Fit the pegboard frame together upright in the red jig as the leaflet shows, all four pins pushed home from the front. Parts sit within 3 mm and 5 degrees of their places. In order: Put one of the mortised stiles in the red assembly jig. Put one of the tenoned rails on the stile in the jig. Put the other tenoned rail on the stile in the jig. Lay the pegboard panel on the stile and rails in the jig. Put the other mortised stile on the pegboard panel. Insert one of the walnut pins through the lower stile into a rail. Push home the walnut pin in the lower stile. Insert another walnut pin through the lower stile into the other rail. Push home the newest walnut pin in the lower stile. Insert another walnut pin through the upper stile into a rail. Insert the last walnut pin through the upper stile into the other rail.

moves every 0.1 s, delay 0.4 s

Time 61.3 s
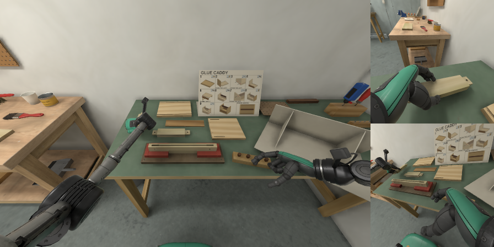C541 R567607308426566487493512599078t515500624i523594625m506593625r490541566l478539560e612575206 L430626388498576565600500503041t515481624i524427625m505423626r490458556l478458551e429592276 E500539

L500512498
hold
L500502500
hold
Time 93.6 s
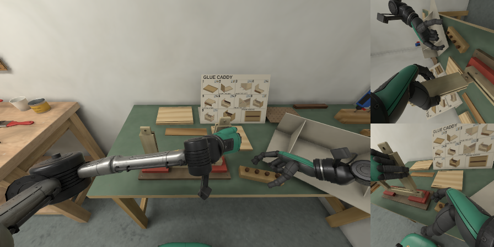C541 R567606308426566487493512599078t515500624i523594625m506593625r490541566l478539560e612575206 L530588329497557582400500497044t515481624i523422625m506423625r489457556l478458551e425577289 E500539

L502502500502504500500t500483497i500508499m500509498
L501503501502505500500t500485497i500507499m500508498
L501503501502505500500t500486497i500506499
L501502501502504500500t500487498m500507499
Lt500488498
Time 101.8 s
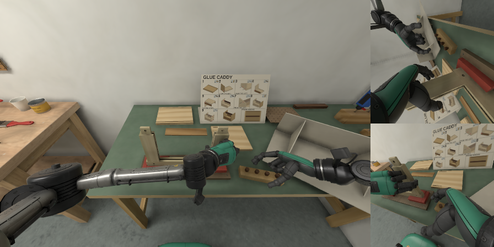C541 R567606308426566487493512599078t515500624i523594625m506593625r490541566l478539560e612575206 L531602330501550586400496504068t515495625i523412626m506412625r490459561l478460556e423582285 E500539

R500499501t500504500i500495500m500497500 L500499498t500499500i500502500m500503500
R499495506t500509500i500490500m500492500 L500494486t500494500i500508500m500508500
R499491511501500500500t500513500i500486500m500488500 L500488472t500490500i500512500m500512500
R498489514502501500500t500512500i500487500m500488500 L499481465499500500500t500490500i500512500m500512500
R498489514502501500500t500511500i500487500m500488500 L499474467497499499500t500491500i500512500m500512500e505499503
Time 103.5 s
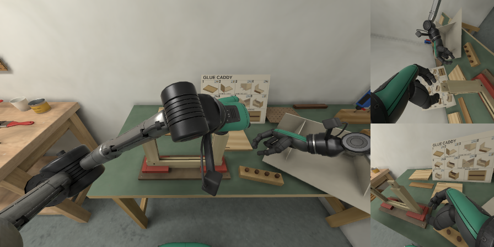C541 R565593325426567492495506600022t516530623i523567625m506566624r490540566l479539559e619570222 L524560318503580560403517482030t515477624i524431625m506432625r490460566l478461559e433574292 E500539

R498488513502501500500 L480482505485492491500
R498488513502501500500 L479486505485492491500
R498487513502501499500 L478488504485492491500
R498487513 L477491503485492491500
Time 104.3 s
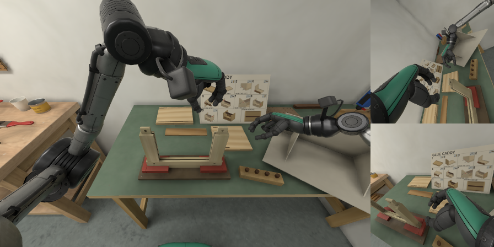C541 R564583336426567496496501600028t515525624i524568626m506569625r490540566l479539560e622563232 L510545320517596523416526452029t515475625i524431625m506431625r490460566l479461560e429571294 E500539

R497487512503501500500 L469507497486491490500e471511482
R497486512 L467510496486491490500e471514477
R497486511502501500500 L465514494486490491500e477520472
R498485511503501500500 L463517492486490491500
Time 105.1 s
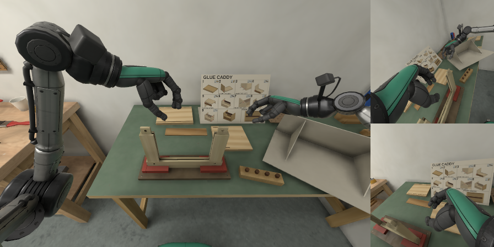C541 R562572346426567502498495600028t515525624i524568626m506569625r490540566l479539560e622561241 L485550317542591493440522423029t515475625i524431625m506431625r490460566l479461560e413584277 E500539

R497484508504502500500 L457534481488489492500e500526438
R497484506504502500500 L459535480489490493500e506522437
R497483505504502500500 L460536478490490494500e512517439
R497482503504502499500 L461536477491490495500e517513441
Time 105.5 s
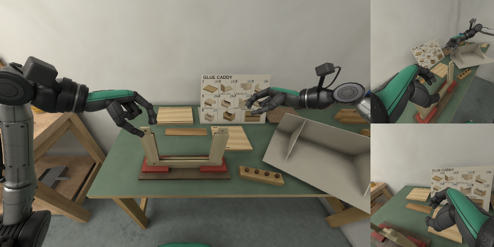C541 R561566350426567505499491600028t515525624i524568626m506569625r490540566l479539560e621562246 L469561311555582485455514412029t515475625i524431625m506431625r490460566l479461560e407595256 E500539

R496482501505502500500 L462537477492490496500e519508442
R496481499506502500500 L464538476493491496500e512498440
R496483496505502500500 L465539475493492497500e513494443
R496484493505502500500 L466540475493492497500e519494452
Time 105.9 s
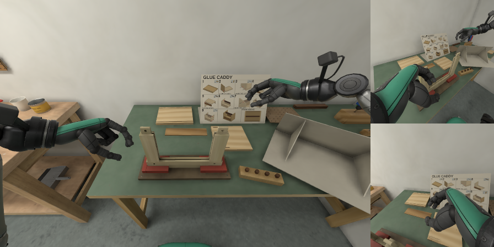C541 R560559352427567511502486599028t515525624i524568626m506569625r490540566l479539560e620561248 L452575302566574483470505405029t515475625i524431625m506431625r490460566l479461560e412603230 E500539

R497484491506502500500 L469541476494492498500e522494459
R498486489505502500500 L472545477495493498500e514487457
R498486488505502500500 L475546478496493499500e505481458
R496486488505502500500 L477543480496494499500e502480464
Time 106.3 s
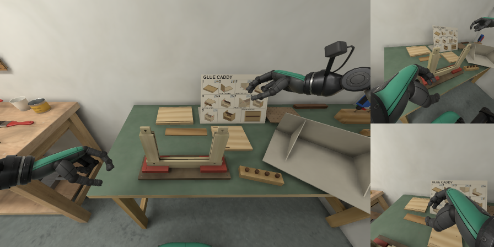C541 R558552351427566518504478597028t515525624i524568626m506569625r490540566l479539560e622559246 L438590293572568485482497402029t515475625i524431625m506431625r490460566l479461560e418602208 E500539

R497492492 L485529487e502488480
L494511495499498500500e501495493
R500500501500500501500
R500501501
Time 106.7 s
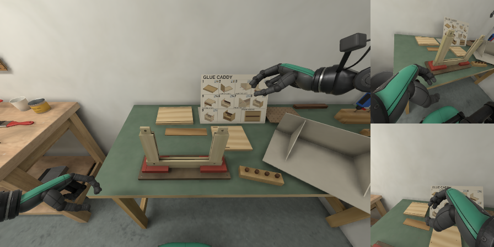C541 R557546347428564525507471595028t515525624i524568626m506569625r490540566l479539560e624555240 L428608284575565488492491401029t515475625i524431625m506431625r490460566l479461560e422595192 E500539

hold
hold
B500498499
B500494498
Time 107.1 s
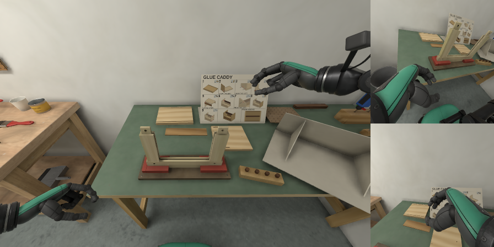C541 R556545346428564526508470595028t515525624i524568626m506569625r490540566l479539560e624555239 L426611282575565489494490401029t515475625i524431625m506431625r490460566l479461560e423594189 E500539

B500489497
B500484495
B499479494
B499475493
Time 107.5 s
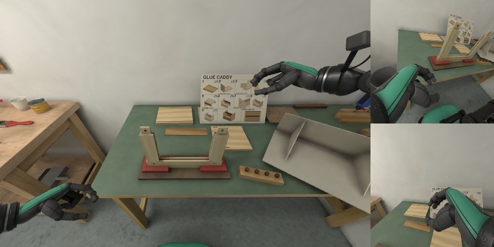C541 R556545346428564526508470595028t515525624i524568626m506569625r490540566l479539560e625555240 L426611282575565489494490401029t515475625i524431625m506431625r490460566l479461560e423594190 E500539

B499471491
B499467489
B499463489
B499459488
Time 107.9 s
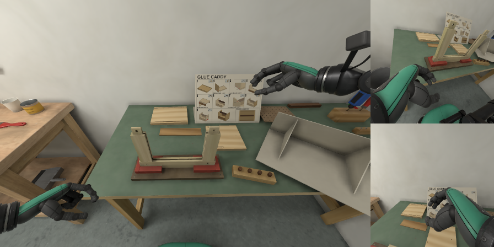C541 R556545346428564526508470595028t515525624i524568626m506569625r490540566l479539560e624555239 L426611282575565489494490401029t515475625i524431625m506431625r490460566l479461560e423594190 E500539

B498455486
B497452485
B498450485
B498447484
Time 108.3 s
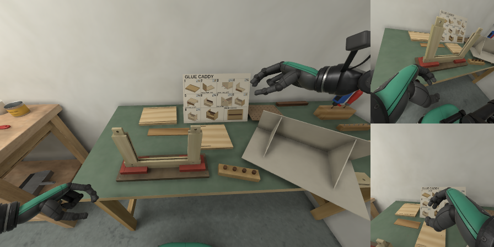C541 R556545346428564526508470595028t515525624i524568626m506569625r490540566l479539560e625555240 L426611282575565489494490401029t515475625i524431625m506431625r490460566l479461560e423594190 E500539

B498445483
B497443482
B498441482
B497439482
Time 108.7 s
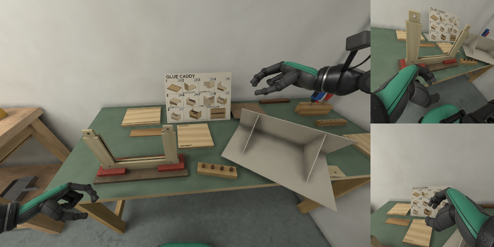C541 R556545346428564526508470595028t515525624i524568626m506569625r490540566l479539560e624555240 L426611283575565489494490401029t515475625i524431625m506431625r490460566l479461560e423594190 E500539

B497439482
B497439481
B498439481
B498439481
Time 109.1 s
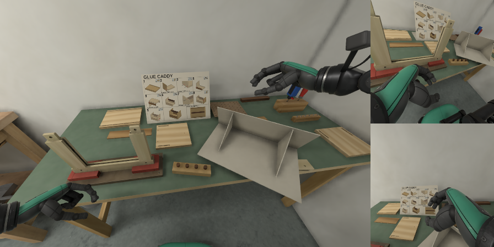C541 R556545346428564526508470595028t515525624i524568626m506569625r490540566l479539560e624555240 L426611282575565489494490401029t515475625i524431625m506431625r490460566l479461560e423594190 E500539

B497440482
B497441482
B497443483
B498444483
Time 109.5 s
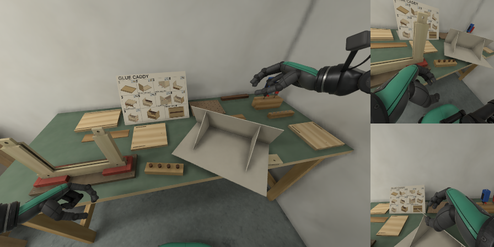C541 R556545346428564526508470595028t515525624i524568626m506569625r490540566l479539560e624555240 L426611282575565489494490401029t515475625i524431625m506431625r490460566l479461560e423594190 E500539

B498446484
B498449484
B498452485
B498455486
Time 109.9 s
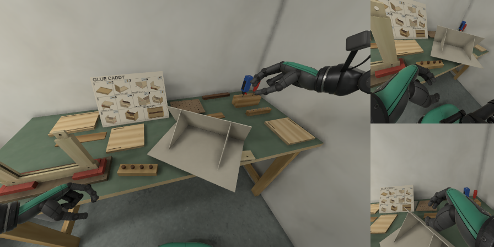C541 R556545346428564526508470595028t515525624i524568626m506569625r490540566l479539560e624555240 L426611283575565489494490401029t515475625i524431625m506431625r490460566l479461560e422594190 E500539

B498458488
B498462489
B499466489
B499470490
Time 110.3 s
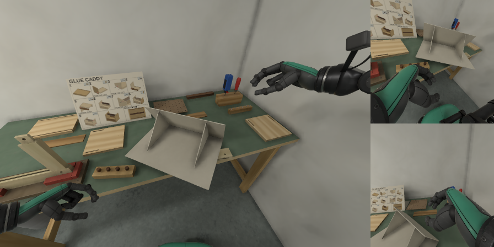C541 R556545346428564526508470595028t515525624i524568626m506569625r490540566l479539560e624555240 L426611282575565489494490401029t515475625i524431625m506431625r490460566l479461560e422594190 E500539

B499474492
B499479494
B500484495
B500488496
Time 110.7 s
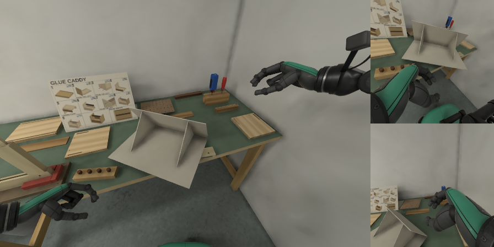C541 R556545346427564526508470595028t515525624i524568626m506569625r490540566l479539560e624555240 L426611282575565489494490401029t515475625i524431625m506431625r490460566l479461560e422594190 E500539

B500492498
hold
hold
hold
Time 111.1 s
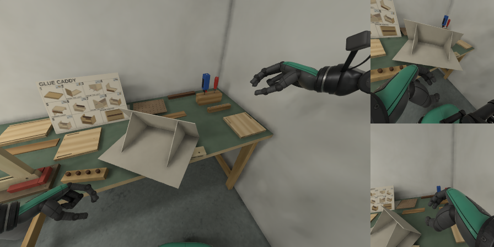C541 R556545346427564526508470595028t515525624i524568626m506569625r490540566l479539560e624555240 L426611283575565489494490401029t515475625i524431625m506431625r490460566l479461560e422594190 E500539

L501503505507500502500e502498495
L505506510514500504500e505495491
L507508513518500505500e507494489
L506508513518499506500e507494490
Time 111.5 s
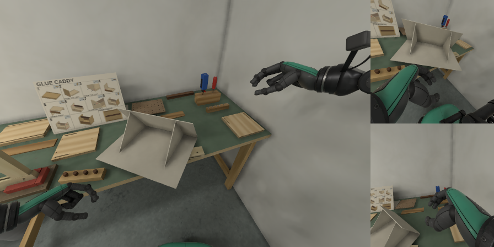C541 R556545346428564526508470595028t515525624i524568626m506569625r490540566l479539560e624555240 L426611282575565489494490401029t515475625i524431625m506431625r490460566l479461560e423594190 E500539

L505509512518499506500e507496491
L505509512518499505500e507497493
L506509513518499505500e506498495
L506508513518499505500e506498497
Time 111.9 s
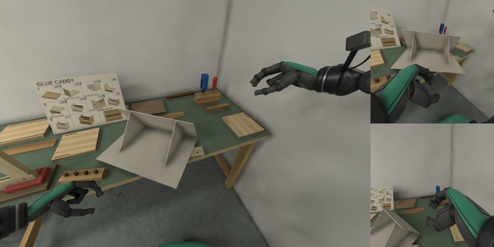C541 R556545346428564526508470595028t515525624i524568626m506569625r490540566l479539560e624555240 L428614288570571504494511401029t515475625i524431625m506431625r490460566l479461560e424592186 E500539

L506509513518499505500e506500498
L506509512518499505500e506501500
L506510512518500505500e507504502
L505509513518500505500e507506505
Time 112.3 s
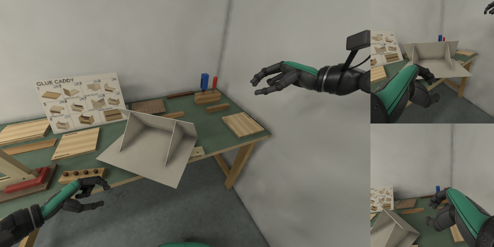C541 R556545346428564526508470595028t515525624i524568626m506569625r490540566l479539560e624555240 L430618294565573522493535407029t515475625i524431625m506431625r490460566l479461560e427591184 E500539

L505510513518500506500e507507507
L505510513518499506500e507508508
L506510513518499505500e508509510
L505510513518499505500e508511512
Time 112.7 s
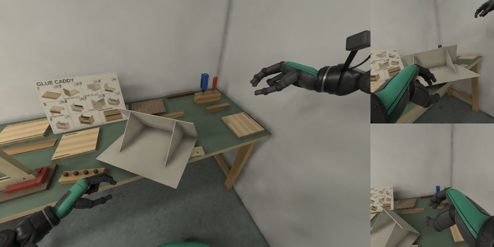C541 R556545346428564526508470595028t515525624i524568626m506569625r490540566l479539560e624555240 L432621300560569540490557418029t515475625i524431625m506431625r490460566l479461560e429593185 E500539

L505510513518500506500e507511514
L506511513518500506500e505511516
L506510513518500505500e504511517
L505510512516500505500e502510517
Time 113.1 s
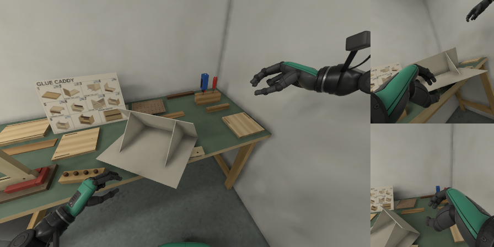C541 R556545346428564526508470595028t515525624i524568626m506569625r490540566l479539560e624555240 L434625306555561558486575435029t515475625i524431625m506431625r490460566l479461560e432596189 E500539

L503506508510500503500e501507512
L501502504504500502500e500502505
hold
hold
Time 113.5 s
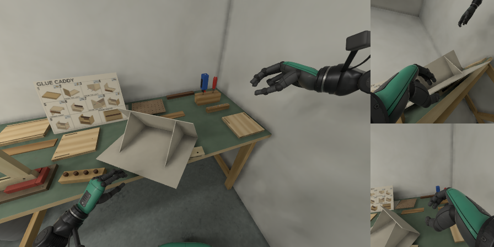C541 R556545346428564526508470595028t515525624i524568626m506569625r490540566l479539560e624555240 L436629311551548571480587455029t515475625i524431625m506431625r490460566l479461560e434601196 E500539

hold
hold
L502502506e493501503
L503504513500499499500e487502507
L504504516e487502509
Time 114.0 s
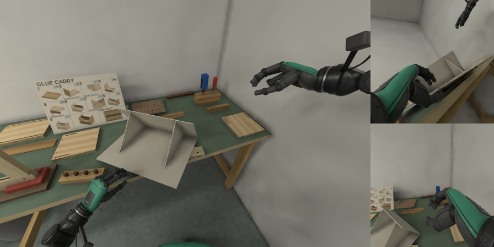C541 R556545346428564526508470595028t515525624i524568626m506569625r490540566l479539560e624555240 L437630312550547573478588459029t515475625i524431625m506431625r490460566l479461560e434601197 E500539

L504502515e490502509
L505501513e492502509
L505502512e493502509
L505500513
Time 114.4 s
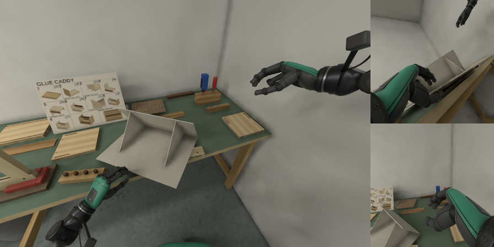C541 R556545346428564526508470595028t515525624i524568626m506569625r490540566l479539560e624555240 L438631316550546573479589458029t515475625i524431625m506431625r490460566l479461560e430602199 E500539

L504500512
L502501508
hold
hold
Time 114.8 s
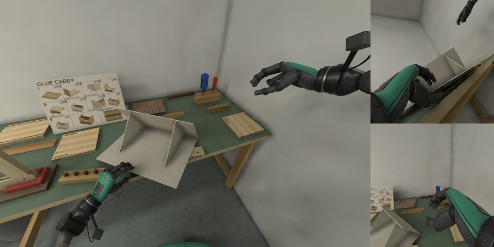C541 R556545346428564526508470595028t515525624i524568626m506569625r490540566l479539560e624555240 L440631322550546573479589459029t515475625i524431625m506431625r490460566l479461560e427603203 E500539

L500499499
Lt500496500i500502500m500502500
Lt500494500i500504500m500504500
Lt500494500i500504500m500504500
Lt500495500i500504500m500504500
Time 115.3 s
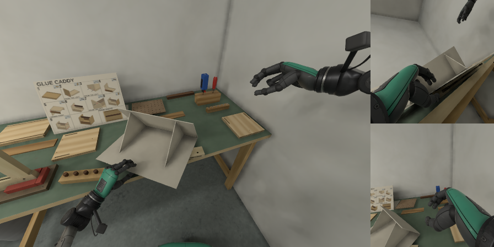C541 R556546346428564526508470595028t515525624i524568626m506569625r490540566l479539560e624555240 L440632324550546573479589458029t515475625i524431625m506431625r490460566l479461560e428604205 E500539

Lt500495500i500504500m500504500
Lt500495500i500504500m500504500
Lt500500499i500505500m500504500
Li500505500m500505500
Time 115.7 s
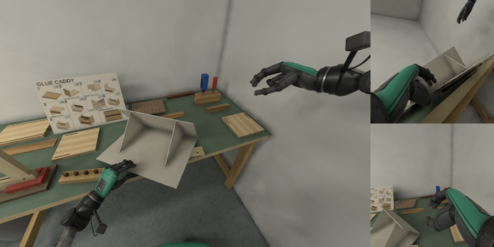C541 R556545346428564526508470595028t515525624i524568626m506569625r490540566l479539560e624555240 L440632324550546574479589458020t515470625i524434625m506435625r490460566l479461560e428604205 E500539

Li500505500m500505500
Li500505500m500505500
Lt500501500i500505500m500505500
Li500505500m500505500
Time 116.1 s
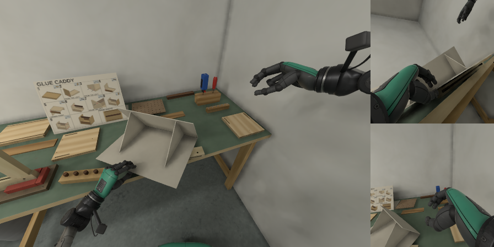C541 R556545346428564526508470595028t515525624i524568626m506569625r490540566l479539560e624555240 L440632324550546573479589458012t515467624i524440625m506440625r490460566l479461560e428604205 E500539

Lt500499500i500501500m500501500
Lt501488497i499505498m499504498r500500499l500500499
Lt503474491i497511495m499510494r500500497l500500497
Lt505463482i496517491m498516490l501500497
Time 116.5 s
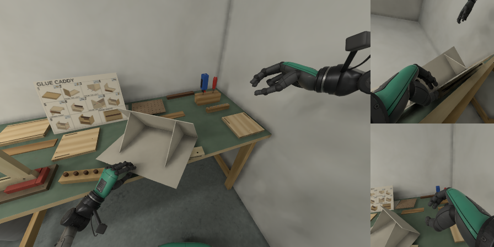C541 R556545346428564526508470595028t515525624i524568626m506569625r490540566l479539560e624555240 L440632324550546574479589458008t515469624i524446626m506446625r490460566l479461560e428604205 E500539

Lt505464481i495518491m498517489r500500497
Lm498518489r500500497l501499498
Ll500500498
Li496516492r500500497l500500498
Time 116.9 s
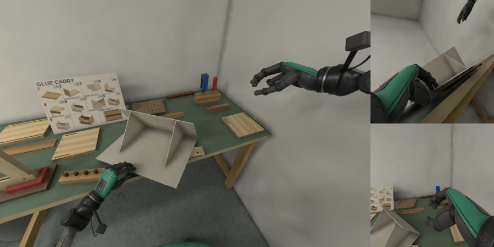C541 R556545346428564526508470595028t515525624i524568626m506569625r490540566l479539560e624555240 L440632324550546574479589458000t515464623i523449624m506448624r490460564l479461558e428604205 E500539

Lr500500497l500500498
hold
Lt504464480r500499497l500499498
L501501500
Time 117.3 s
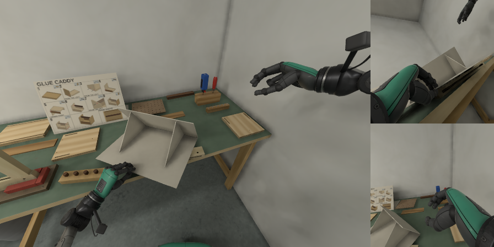C541 R556545346428564526508470595028t515525624i524568626m506569625r490540566l479539560e624555240 L440632324550545574480589459000t515464623i523451624m506449624r490460560l479460555e428604205 E500539

hold
Lr499499499l500499499
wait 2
Lr500498499
Le507502501
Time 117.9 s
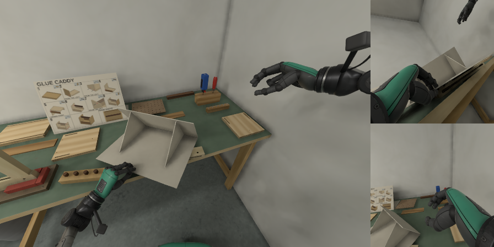C541 R556545346428564526508470595028t515525624i524568626m506569625r490540566l479539560e624555240 L441632324550545574480589459000t515464623i523451624m506449624r490459557l478458552e428604205 E500539

Le515504502
L501495501497500502500
L501486503495501503500e496498494
L502477504493501503500
L502471506492500503500
L504466509491500504500
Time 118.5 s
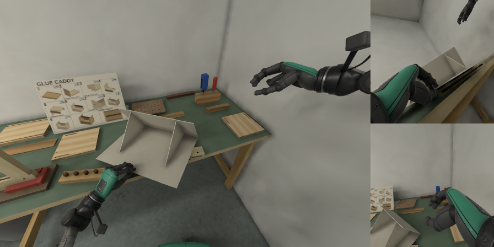C541 R556545346428564526508470595028t515525624i524568626m506569625r490540566l479539560e624555240 L441631324550546574480589459000t515464623i523451624m506449624r490457556l478458551e432605205 E500539

L504462512491500504500
L506461514491500504500e448481505
L506460517490499503500
L507462518491499503500
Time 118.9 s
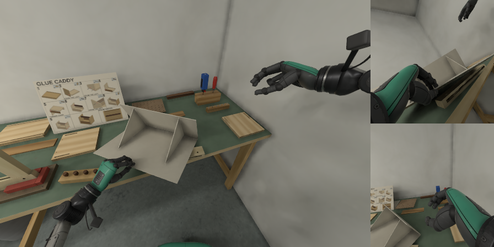C541 R556545346428564526508470595028t515525624i524568626m506569625r490540566l479539560e624555240 L442620326548555568476583450000t516463623i523451624m506449624r490457556l478458551e425602202 E500539

L507466518492499502500e434459531
L508469518492500502500e449463535
L510469521492500501500e473482537
L510467526491499502500t503466482l500500499e496504538
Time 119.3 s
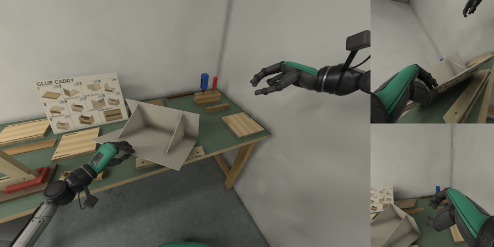C541 R556545346428564526508470595028t515525624i524568626m506569625r490540566l479539560e624555240 L444605333545566561472575439000t516463623i524451624m506450624r490457556l478458551e401592208 E500539

L510468528490498502500
L509469529490498503500
L509474528491498502500
L509478527492499502500
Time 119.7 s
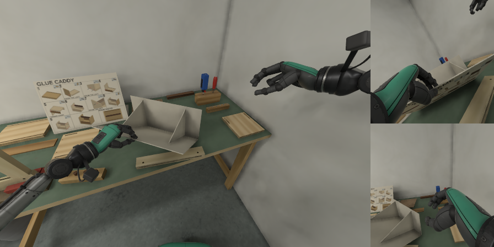C541 R556545346428564526508470595028t515525624i524568626m506569625r490540566l479539560e624555240 L448593341543573553470567432000t516462623i524450624m506450624r490457556l478458551e388584223 E500539

L509482524492499502500
L508486521493499502500
L505491514
L502497506499500501500
